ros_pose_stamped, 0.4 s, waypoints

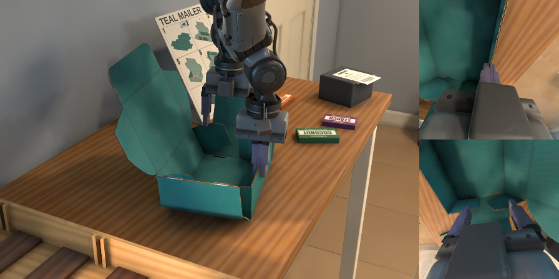R 392 -126 944, 3 0 -100, 100 -5 3, 86. L 301 22 913, 0 0 -100, -100 7 0, 3. Base. Camera 220 1016 1457, 17 -89 -43, -98 -18 0
right_pose: {position: {x: 0.3922, y: -0.1261, z: 0.9436}, orientation: {x: 0.726, y: 0.687, z: 0.009, w: 0.011}}
right_gripper: {position: 0.0864}
left_pose: {position: {x: 0.3009, y: 0.0223, z: 0.9129}, orientation: {x: 0.683, y: -0.731, z: 0.000, w: 0.001}}
left_gripper: {position: 0.0025}
base: {forward: 0.0000, left: 0.0000, turn_left: 0.000}

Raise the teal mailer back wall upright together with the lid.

right_pose: {position: {x: 0.3636, y: -0.1253, z: 0.9336}, orientation: {x: 0.727, y: 0.687, z: -0.001, w: -0.001}}
right_gripper: {position: 0.0862}
left_pose: {position: {x: 0.3005, y: 0.0228, z: 0.9069}, orientation: {x: 0.691, y: -0.723, z: 0.000, w: -0.003}}
left_gripper: {position: 0.0000}
base: {forward: 0.0002, left: -0.0005, turn_left: 0.000}
